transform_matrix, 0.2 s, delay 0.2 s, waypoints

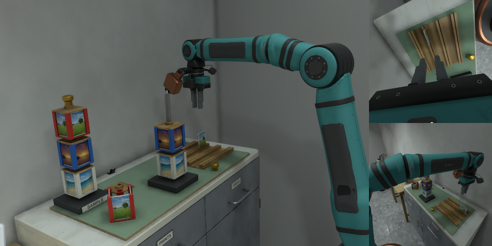R 625 -388 210, 0 1 -100, -87 49 0, 20. Camera 312 1012 520, 25 -93 -26, -97 -24 -6
matrix: -0.492 -0.870 0.001 0.625 -0.870 0.492 0.008 -0.388 -0.008 0.003 -1.000 0.210; gripper: 0.020

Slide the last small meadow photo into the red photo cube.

matrix: -0.383 -0.924 0.003 0.617 -0.924 0.383 0.002 -0.419 -0.003 -0.002 -1.000 0.116
